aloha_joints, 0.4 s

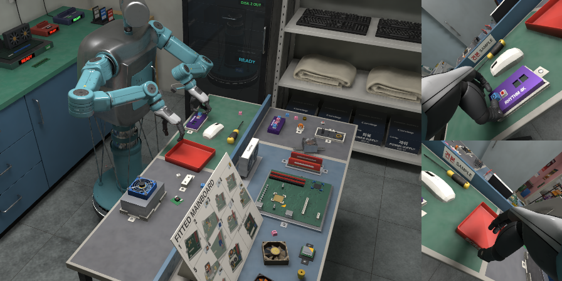R joints 111 72 -107 137 -129 73 -101, 455 -276 928, 1 0 -100, 99 -11 1, 51, tips 15 13 124, 21 78 125, 4 79 125. L joints 66 13 -72 117 23 -110 81, 454 6 877, 0 0 -100, -100 -3 0, 12, tips 17 -27 106, 17 -66 107, 6 -44 66. Torso joints 245. Base. Camera 1198 -1621 1987, -32 75 -58, 92 40 1
[1.157, 0.230, -1.257, 2.040, 0.407, -1.920, 1.406, 0.13, 0.017, -0.027, 0.106, 0.017, -0.066, 0.107, 0.006, -0.044, 0.066, 1.942, 1.252, -1.867, 2.390, -2.258, 1.272, -1.764, 0.53, 0.015, 0.013, 0.124, 0.021, 0.078, 0.125, 0.004, 0.079, 0.125, 0.245, 0.000, 0.000, 0.000]

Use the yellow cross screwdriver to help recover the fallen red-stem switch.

[1.348, 0.471, -1.248, 2.205, 0.673, -1.872, 1.454, 0.14, 0.017, -0.027, 0.106, 0.017, -0.067, 0.108, 0.006, -0.044, 0.074, 1.941, 1.252, -1.868, 2.390, -2.259, 1.271, -1.763, 0.44, 0.015, 0.020, 0.124, 0.021, 0.072, 0.125, 0.004, 0.076, 0.125, 0.246, 0.000, 0.000, 0.000]
